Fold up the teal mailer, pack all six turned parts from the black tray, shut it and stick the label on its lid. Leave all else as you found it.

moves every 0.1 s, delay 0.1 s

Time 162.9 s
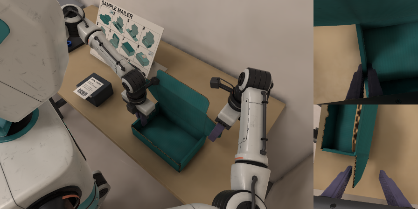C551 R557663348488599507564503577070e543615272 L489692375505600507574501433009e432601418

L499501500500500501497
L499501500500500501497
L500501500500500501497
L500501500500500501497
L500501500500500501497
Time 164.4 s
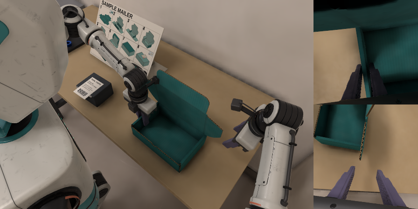C551 R567662342489593534565481573056e543620253 L490692378505600507574501433019e432601418

R516496523504499505500e501493527 L514500515
R497498523504499504500 L509500508
R477501521504499504500 L503500503
R473503506503499503500
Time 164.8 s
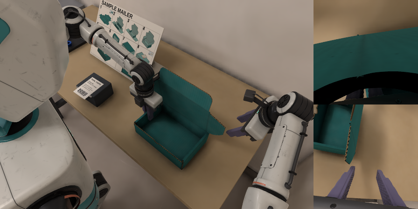C551 R567661353481589540565481573056e543619263 L495692383505600505574500433009e432602418

R479504491502500502500
R479505487503499503500 L501500500500500500500
R476506491504498505500
R475505498505498507500
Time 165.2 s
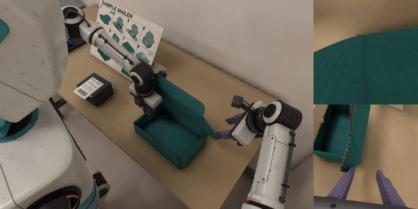C551 R558662349477587544565480573055e543624253 L495692383505600506573500432009e431602418

R474504503506498508500
R475503508506498508500
R478503511506498507493
R481502514506498506500
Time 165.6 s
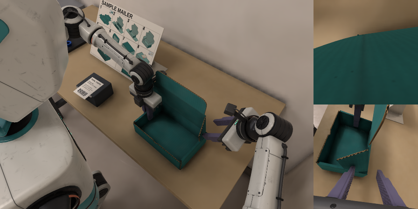C551 R548664351467580551565481573055e541628250 L495692383505600506574500432009e431602418

R482500516505499506472
R485500516503499504500e500502506
R487500514502499503467e500501506
R490500510
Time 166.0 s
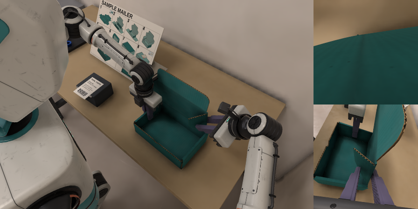C551 R542664357462575555565480573008e541630252 L495692383505600506573500432009e431602418

R492501507
R493502507
R495502507
hold
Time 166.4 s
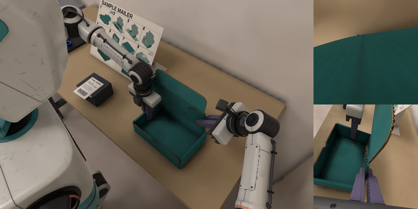C551 R542663359462575555565480573006e541630254 L494692383505600505574500433009e430602419

R495502505499501502530
R502501512496503505500
R510501519493506509500
R513502519490510509500
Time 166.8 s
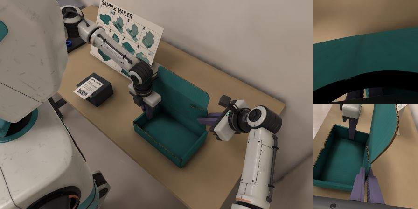C551 R545663362459575551568488572007e542629261 L494692384505600506575500434009e431602419

R513502516489513507500
R514502510488513504500
R513503507489510502520
R507500497497502497500
